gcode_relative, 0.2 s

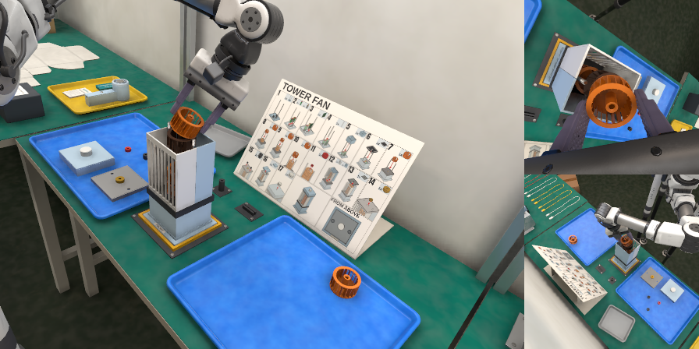R 545 -118 279, -24 44 -87, -43 75 50, 56. Base. Camera 36 -550 607, 74 38 -56, 52 -84 13

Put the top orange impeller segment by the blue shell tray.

G91 G1 X2.2 Y-4.6 Z0.3 A6.2 B3.8 C0.3 S52.2
